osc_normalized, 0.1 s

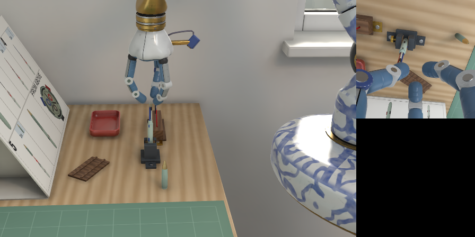R 456 207 167, 0 0 -100, -34 94 0, 19, tips 0 -17 146, 16 9 147, -15 9 147. Camera -218 1006 616, 54 -72 -43, -79 -61 2

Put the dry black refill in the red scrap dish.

[0.033, -0.025, -0.003, -0.002, -0.002, -0.058, 0.73, 0.000, 0.000, 0.000, 0.000, 0.000, 0.000, 0.000, 0.000, 0.000]
